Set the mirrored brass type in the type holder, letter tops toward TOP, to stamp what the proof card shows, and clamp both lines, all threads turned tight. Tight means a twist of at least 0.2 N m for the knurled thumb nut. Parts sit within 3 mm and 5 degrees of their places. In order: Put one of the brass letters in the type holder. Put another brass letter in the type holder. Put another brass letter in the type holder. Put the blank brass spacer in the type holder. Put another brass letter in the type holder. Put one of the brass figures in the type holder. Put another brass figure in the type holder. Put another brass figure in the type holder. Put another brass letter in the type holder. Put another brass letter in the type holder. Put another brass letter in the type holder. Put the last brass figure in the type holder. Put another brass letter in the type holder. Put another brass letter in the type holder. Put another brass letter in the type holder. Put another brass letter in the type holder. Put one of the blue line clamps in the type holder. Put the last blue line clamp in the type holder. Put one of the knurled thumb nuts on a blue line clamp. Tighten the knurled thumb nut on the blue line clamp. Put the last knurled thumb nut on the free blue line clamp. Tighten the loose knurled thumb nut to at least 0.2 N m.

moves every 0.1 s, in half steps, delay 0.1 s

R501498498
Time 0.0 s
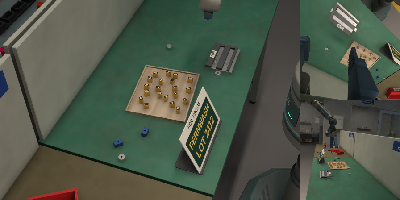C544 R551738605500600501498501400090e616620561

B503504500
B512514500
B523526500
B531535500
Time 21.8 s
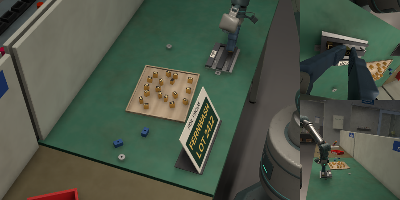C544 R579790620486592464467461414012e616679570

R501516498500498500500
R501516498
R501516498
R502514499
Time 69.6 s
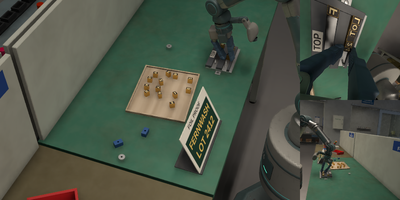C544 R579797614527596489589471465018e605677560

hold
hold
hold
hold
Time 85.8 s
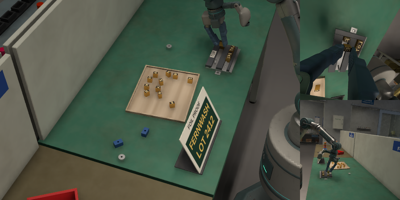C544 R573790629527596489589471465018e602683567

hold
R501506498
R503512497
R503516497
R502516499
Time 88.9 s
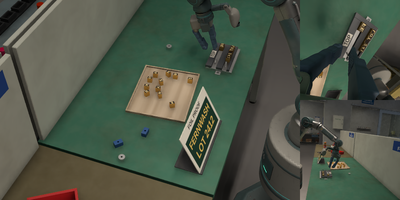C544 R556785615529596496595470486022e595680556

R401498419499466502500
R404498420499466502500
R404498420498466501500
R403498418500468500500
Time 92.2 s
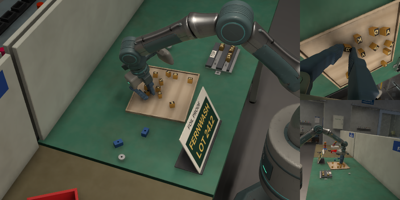C544 R495798567524596517577471556018e563696534

hold
R501488498
R502474499
R507456502501504502500
R517446508501510502500
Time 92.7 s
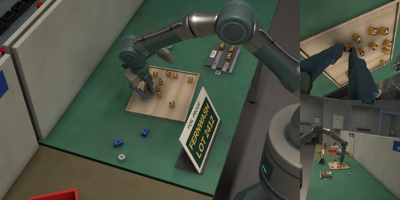C544 R495795567524596517577471556018e564694534

R540448526500518500500
R564456545500524500500
R583472562498530501500
R595484568499532498500
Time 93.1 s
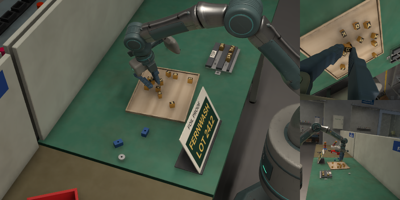C544 R505786574525596514585472545018e573687538

R598496571499534498500
R598496571501534498500
R598496573502532499500
R598496571502532499500
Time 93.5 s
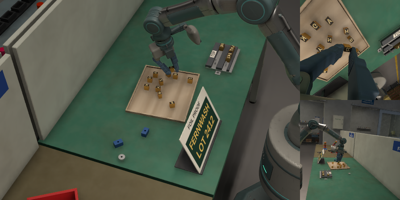C544 R525785589528596507593471523018e583682545

R596496571500532500500
R596496571499534498500
R597496573501534498500
R598498573501532498500
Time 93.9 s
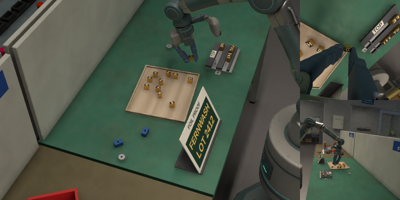C544 R545785605528596499596472501018e592679553

R598500571502532499500
R594502570502532499500
R581506561502530499500
R565512549501528498500
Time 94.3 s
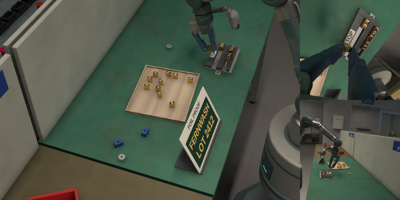C544 R564786620527596493593472478018e600680561

R542516532501520498500
R525516516500514500500
R512508505500506500500
hold
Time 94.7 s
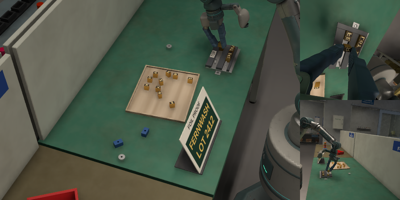C544 R573790626527596489589471465018e602682566

hold
R499498498
hold
R499504498500502500500
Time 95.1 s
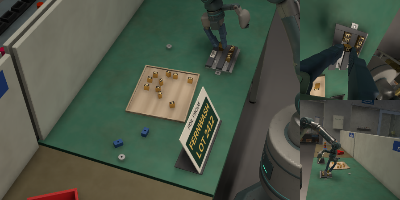C544 R572790626527596489589471465018e602682566

R501510498
R501516498
R501518498
R502516499
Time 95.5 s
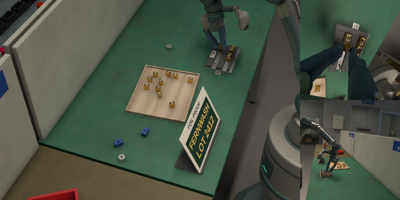C544 R572793626527596489589471465018e601683567

R502512501
R505508503
R503508503
R502508501
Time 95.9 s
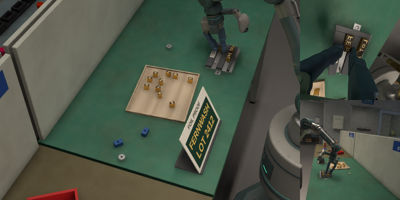C544 R573796627527596489589471465018e601684568

R502504499
hold
R502500499
hold
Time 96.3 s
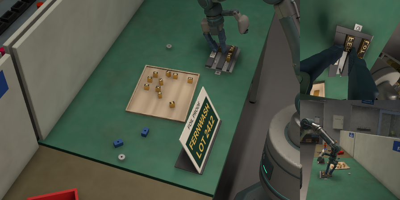C544 R572797627527596489589471465018e600684568

hold
R502500499500500500510
R502500499500500500504
R502498499
R502496499
R498492501
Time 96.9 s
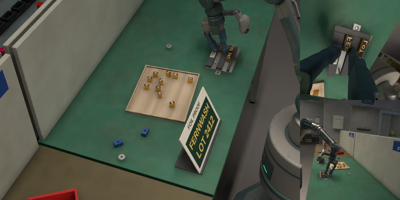C544 R573796627527596489589471465021e601684568

R502480499
R499466496502504499500
R494454491502508499500
R476452480500512500500
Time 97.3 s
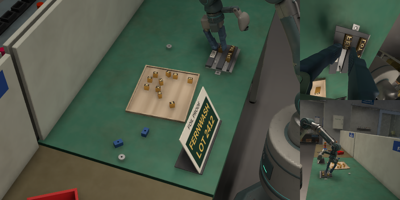C544 R572791627527596489588471462022e602682566

R449460464500520500500
R426474450500526500500
R413486439500530500500
R409494433498532501500
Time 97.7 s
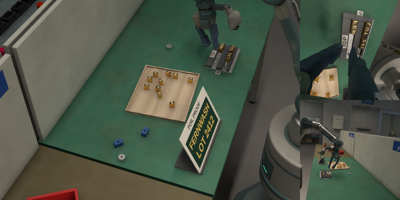C544 R556785616524596484578471445022e597682562

R407496432498534501500
R407498432501534502500
R407498432501532502500
R409498433499532502500
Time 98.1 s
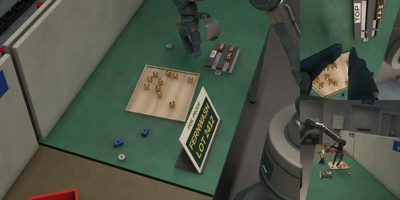C544 R536785602520596479563471428022e589684558

R409498433498534501500
R409502431498534501500
R408506429501532502500
R421516438501532502500
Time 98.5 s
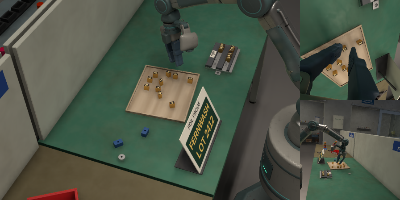C544 R519785590515596475547471417022e581688555

R439526450501530502500
R460532467499524502500
R478530481499518502500
R494520491
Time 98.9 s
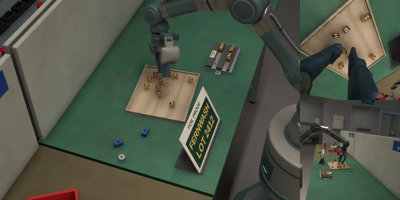C544 R509792582510596473531471410022e576691553

R501508496501504502500
R501500498
hold
hold
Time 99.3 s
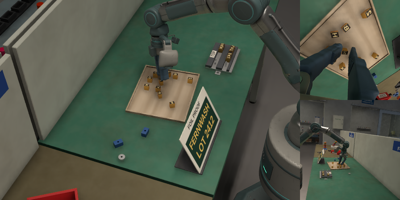C544 R509793582509596473530472409022e576691553

R503506495500498500500
R502516491500496500500
R502520491500496500500
R501518496
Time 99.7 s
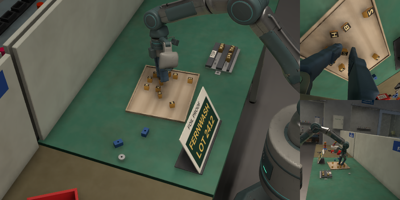C544 R509796581510596473532471410022e575692553

R502512501
R501506504
R501500502
hold
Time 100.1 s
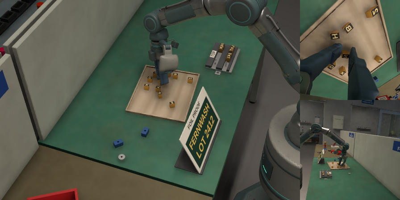C544 R509798581510596473532471410022e574693554

hold
R501498498500500500491
hold
hold
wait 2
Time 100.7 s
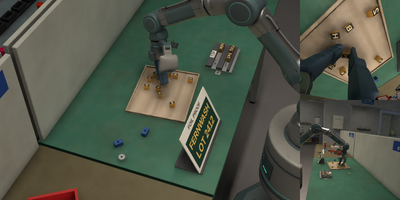C544 R509799581510596473532471410018e574693554

hold
R502496499500500500492
hold
hold
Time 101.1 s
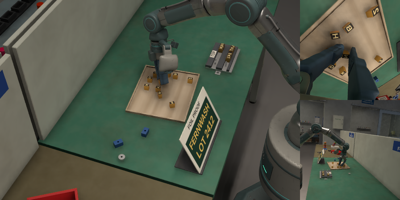C544 R509798581510596473532471410018e574693554

R501498498
hold
R501492498
R501480498
R504464501501506502500
R511450503501518502500
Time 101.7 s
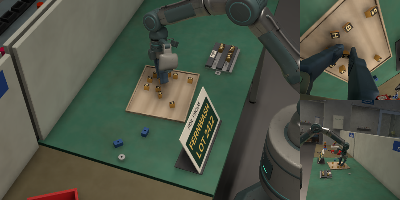C544 R509795581509596473531471409018e575692554

R528444513500540500500
R554450531500562500500
R575464548500582500500
R590480558500592500500
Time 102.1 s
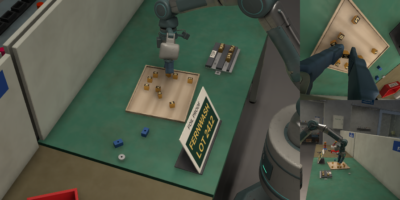C544 R519786588497596471492471405018e588682554

R594492564499596498500
R597496567499598498500
R596498571501600498500
R597496573501600498500
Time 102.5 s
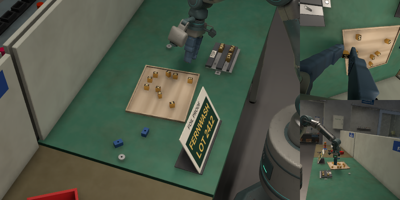C544 R541785604477596481425471440018e604674554

R597498573501600498500
R597500575501598498500
R590504573503594497500
R575508565503588497500
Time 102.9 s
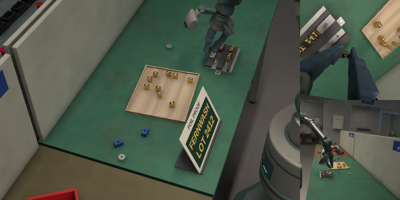C544 R560786619471596500404471503018e615670552

R554514547501574498500
R535518530501552498500
R518514514501530498500
R507506502502512499500
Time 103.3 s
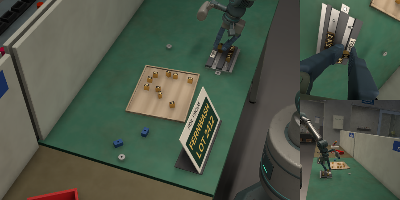C544 R566790625473596509410472534018e618670553

hold
hold
hold
R500504500500500500500
R500510500500502500500
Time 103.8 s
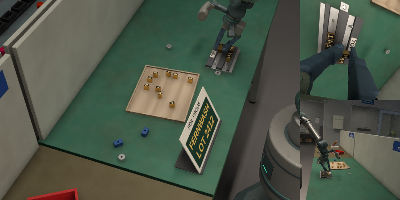C544 R566790625473596510411471535018e618670553

R500516500
R501516498
R504516499
R504512499
